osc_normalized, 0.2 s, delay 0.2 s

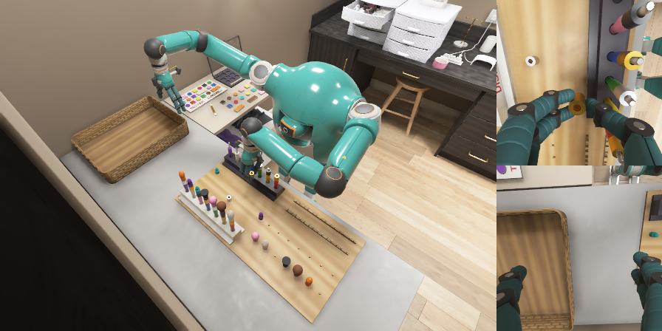R 416 -460 266, 0 0 -100, 0 100 0, 126, tips 0 -75 146, 12 74 147, -12 74 147. L 397 -12 130, 1 1 -100, -100 5 -1, 9, tips 0 14 145, 12 -13 146, -12 -12 146. Base. Camera 881 430 955, -47 -45 -76, -67 74 -2

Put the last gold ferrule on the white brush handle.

[0.000, 0.000, 0.000, 0.000, 0.000, 0.000, -1.00, 0.000, 0.000, 0.000, 0.000, 0.000, 0.000, 0.000, 0.000, 0.000, -0.115, -0.258, 0.102, 0.004, -0.001, 0.025, 1.00, 0.000, 0.000, 0.000, 0.000, 0.000, 0.000, 0.000, 0.000, 0.000, 0.000, 0.000, 0.000]
